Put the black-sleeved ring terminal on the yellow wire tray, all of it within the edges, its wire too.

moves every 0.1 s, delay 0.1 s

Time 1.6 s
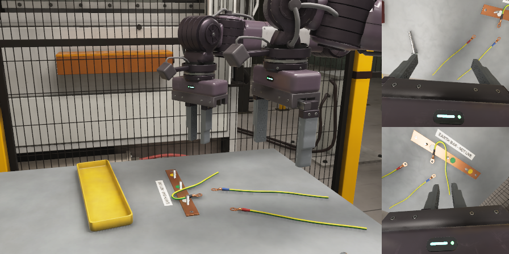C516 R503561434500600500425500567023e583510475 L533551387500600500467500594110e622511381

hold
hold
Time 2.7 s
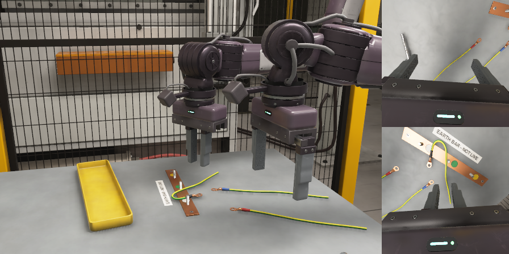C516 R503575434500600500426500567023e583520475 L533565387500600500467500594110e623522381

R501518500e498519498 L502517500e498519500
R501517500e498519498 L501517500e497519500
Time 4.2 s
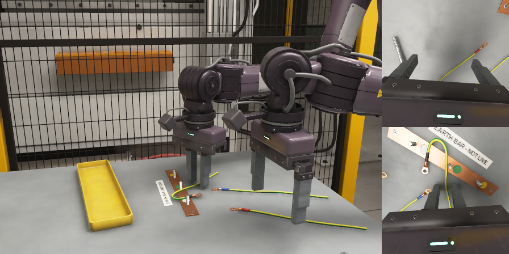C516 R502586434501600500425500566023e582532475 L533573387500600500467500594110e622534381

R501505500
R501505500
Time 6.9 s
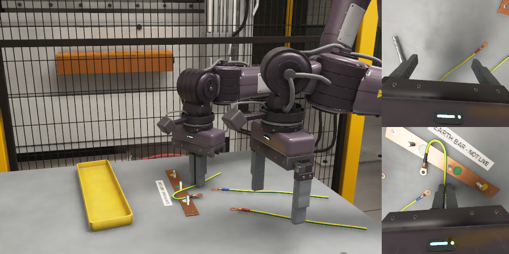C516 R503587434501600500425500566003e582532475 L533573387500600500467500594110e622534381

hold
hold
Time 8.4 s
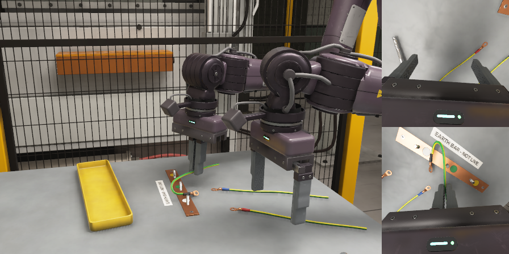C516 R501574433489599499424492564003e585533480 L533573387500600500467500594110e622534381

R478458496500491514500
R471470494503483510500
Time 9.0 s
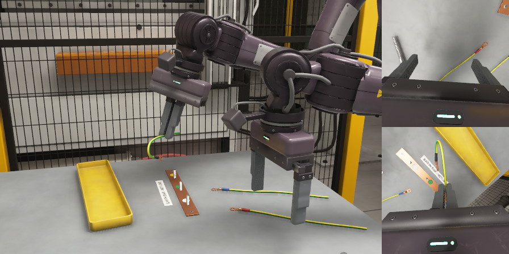C516 R481558430470595497408471526003e570527477 L533573386500600500467500594110e622534381

R459503492507474505500
R461509493505480505500
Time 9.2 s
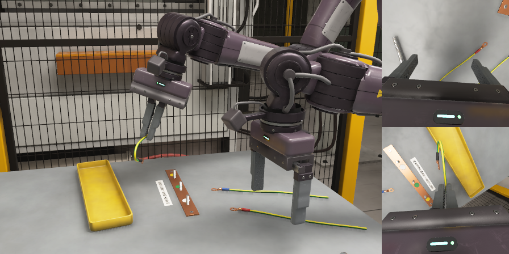C516 R471558428467594496406467505003e563523475 L533573386500600500467500594110e622534381

R464514493503486504500
R473514495502491503500
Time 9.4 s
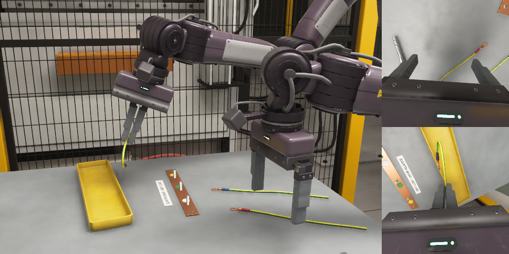C516 R462561426465594495407465490003e557518475 L533573387500600500467500594110e622534381

R483511497501495503500
R494506499
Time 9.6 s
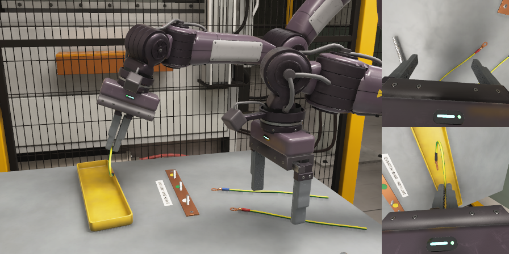C516 R457563425464593494408464485003e555516474 L533573387500600500467500594110e622534381

R500501500
hold
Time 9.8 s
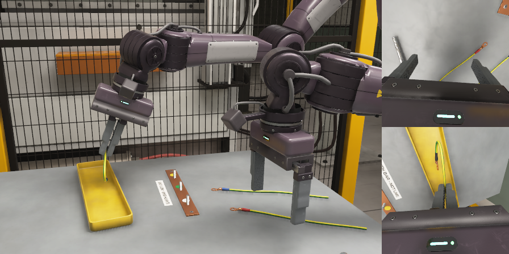C516 R455565425463593494409462483003e554515474 L533573387500600500467500594110e622534381

hold
hold
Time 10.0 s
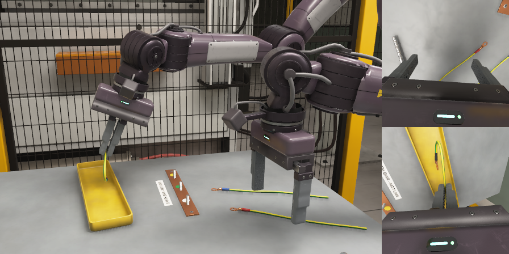C516 R455565425463593494409462483003e554515474 L533573387500600500467500594110e623534381

hold
hold
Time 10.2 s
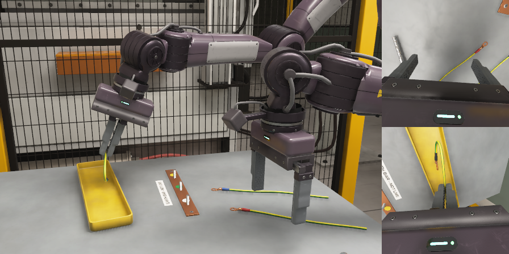C516 R455565425463593494409462484003e554515474 L533573387500600500467500594110e622534381

hold
R502511500
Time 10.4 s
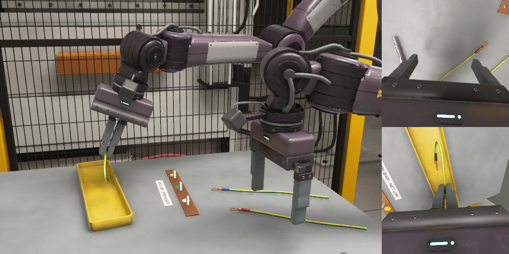C516 R455565425463593494409462484003e554515474 L533573387500600500467500594110e622534381

R501523500
R499524499
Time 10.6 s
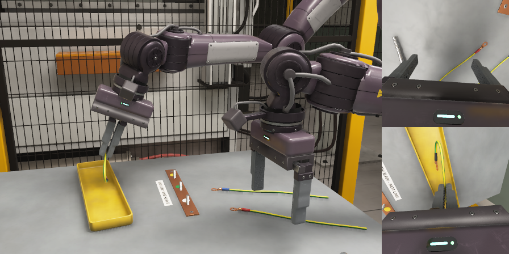C516 R455567425463593494409462484003e554515474 L533573387500600500467500594110e622534381

R496519498499499500500
R493514496
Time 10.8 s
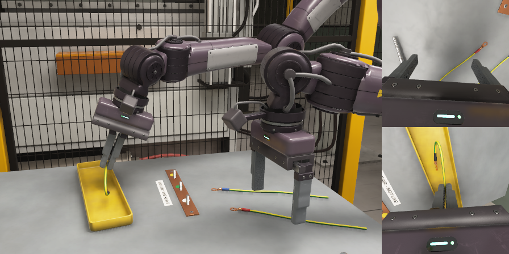C516 R455573425463593494409462484003e553515474 L533573387500600500467500594110e622534381

R491510495500500500500
R493510496
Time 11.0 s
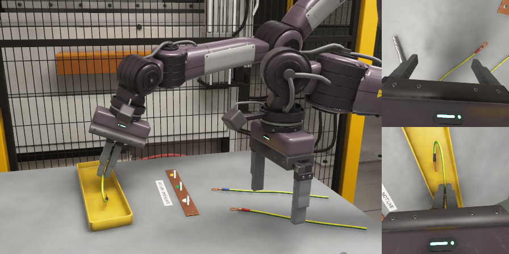C516 R452578424463593493409463483003e550510471 L533573387500600500467500594110e622534381

R497510498
R500510500
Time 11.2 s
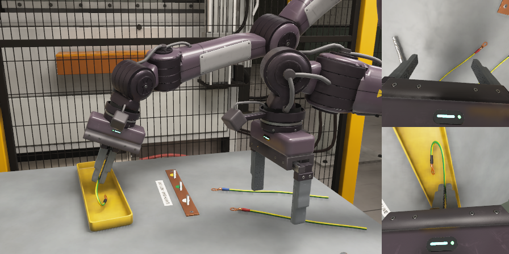C516 R451580423464593493409463483003e548509469 L533573387500600500467500594110e622534381

R501509501
R502505501
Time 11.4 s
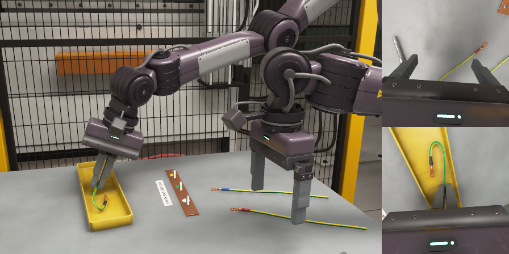C516 R450582423463593493409463483003e548507468 L533573387500600500467500594110e622534381

hold
R503498500
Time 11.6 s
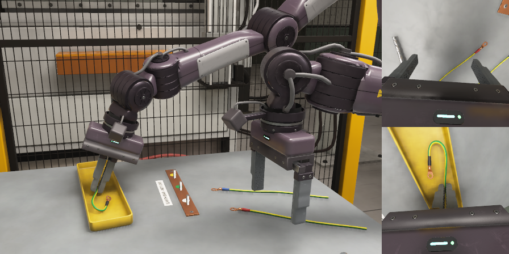C516 R450584423463593493409463483003e547506467 L533573387500600500467500594110e622534381

hold
hold
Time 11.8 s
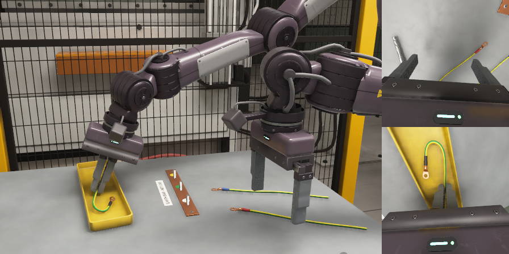C516 R450584423463593493409463483003e547506467 L533573387500600500467500594110e622534381

hold
hold
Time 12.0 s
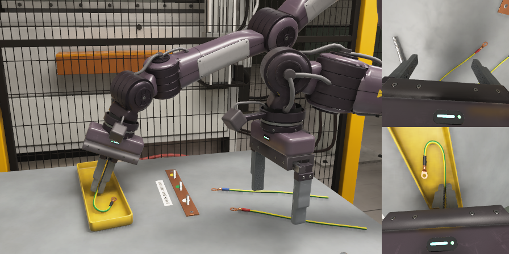C516 R450584423463593493409463483003e547506467 L533573387500600500467500594110e622534381

hold
R502498501500500500511
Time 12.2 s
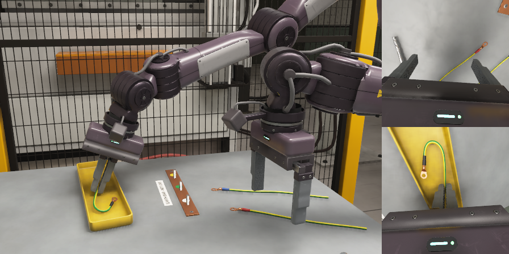C516 R450584423463593493409463483003e547506467 L533573387500600500467500594110e622534381

hold
hold
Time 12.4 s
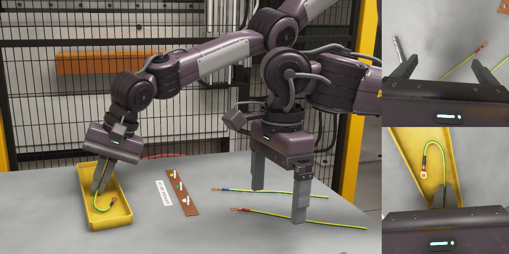C516 R450584423463593493409463483003e547506467 L533573387500600500467500594110e622534381

hold
hold
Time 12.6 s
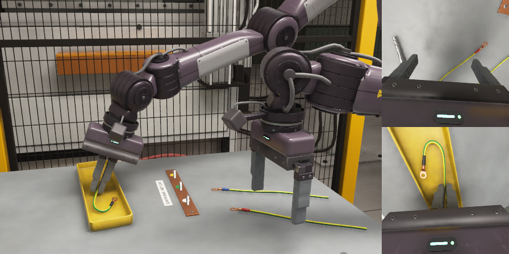C516 R450584423464593493409463483011e547506467 L533573387500600500467500594110e622534381

hold
R503497500
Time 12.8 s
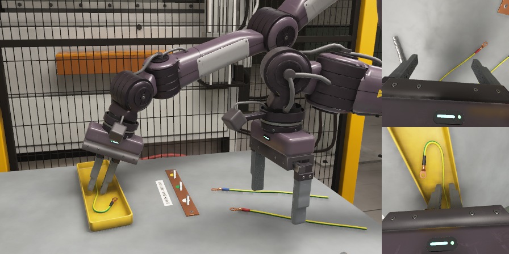C516 R450584423464593493409463483014e547506467 L533573387500600500467500594110e622534381

R506489501
R508480502
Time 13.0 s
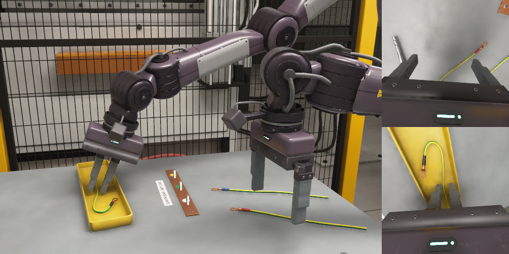C516 R450584423463593493409463483014e547506467 L533573387500600500467500594110e622534381

R510474503
R512469503500500500526
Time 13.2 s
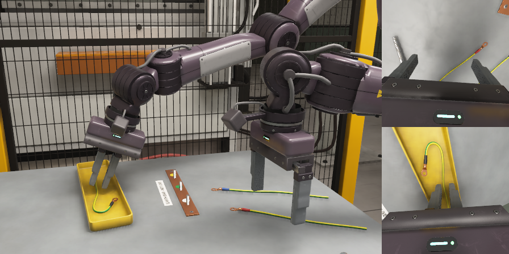C516 R451580423463593493409463483014e549510470 L533573386500600500467500594110e622534381

R513465503
R512464502
